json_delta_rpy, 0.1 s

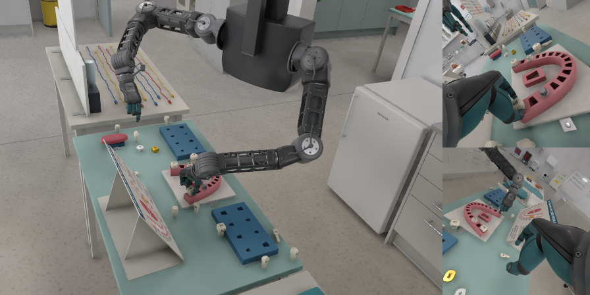R 414 -318 240, 0 1 -100, 48 88 1, 29, tips 15 17 124, 15 77 125, 6 44 74, -10 40 66. L 459 21 65, 0 -1 -100, 28 96 -1, 13, tips 15 -28 124, 15 -66 125, 7 -44 63, -10 -43 56. Base. Camera 1443 750 1082, -71 -44 -55, -58 81 9

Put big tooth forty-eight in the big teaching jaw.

{"left": {"position": {"x": -0.1, "y": 0.0, "z": -2.1}, "grip": 0.00}}
